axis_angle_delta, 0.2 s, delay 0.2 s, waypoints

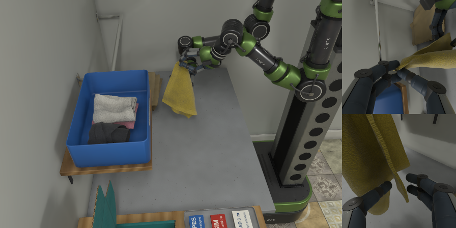R 530 12 187, 50 76 -42, 84 -55 0, 25, tips 0 -21 145, 12 21 146, -12 21 146. L 510 84 372, 83 -39 -40, -37 17 -91, 0, tips 0 5 141, 12 -7 145, -12 -1 143. Base. Camera 574 1041 1001, -1 -73 -68, -100 4 -3

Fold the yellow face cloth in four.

right position: 0.0 0.0 0.0; gripper: 1.7; thumb: 0.0 0.7 -0.2; index: 0.0 -0.6 -0.2; middle: 0.0 -0.6 -0.2
left position: -0.1 0.0 0.0; thumb: 0.0 -1.4 -0.7; index: 0.0 1.6 -0.7; middle: 0.0 0.8 -0.5
base: 0.0 0.1 0.0
